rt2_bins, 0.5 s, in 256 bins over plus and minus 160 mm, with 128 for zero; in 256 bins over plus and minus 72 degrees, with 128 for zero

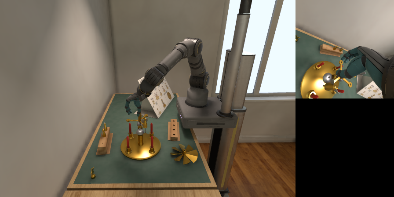R 440 313 1033, -1 -2 -100, 84 -54 0, 34, tips 12 16 105, 20 63 106, 5 63 105. Base. Camera 364 1015 1414, 1 -92 -40, -100 -1 -1

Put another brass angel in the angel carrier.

0 206 90 92 129 128 123 146 128 128 128 128 128 128 128 128 128 128 128 128
